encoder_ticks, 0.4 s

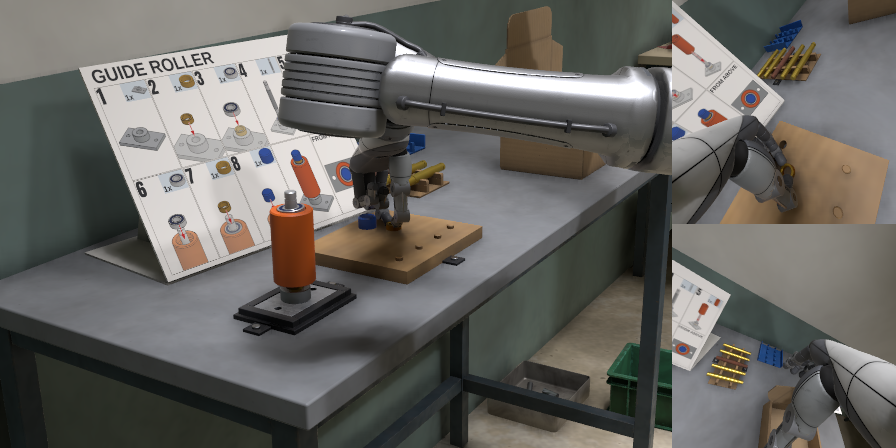R joints 105 61 -58 91 -100 101 -120, 609 -160 325, 0 0 -100, 98 -18 0, 104, tips 9 -10 133, 25 112 135, 7 113 135, -11 113 131. L joints 86 64 -85 122 71 -63 61, 608 156 25, -20 8 -98, -91 36 21, 5, tips 17 -35 123, 18 -66 124, 7 -47 80, -11 -43 72. Torso joints 581. Camera -243 1112 446, 67 -67 -31, -71 -70 -4
3244,2742,1385,3080,910,3195,687,104,9,-10,133,25,112,135,7,113,135,-11,113,131,3025,2779,1086,3437,2858,1330,2739,5,17,-35,123,18,-66,124,7,-47,80,-11,-43,72,581

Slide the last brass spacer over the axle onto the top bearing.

3244,2743,1385,3080,911,3196,687,104,9,-10,133,25,112,135,7,113,135,-11,113,131,3031,2780,1089,3438,2866,1326,2737,0,18,-42,120,19,-61,121,7,-47,74,-11,-43,66,581
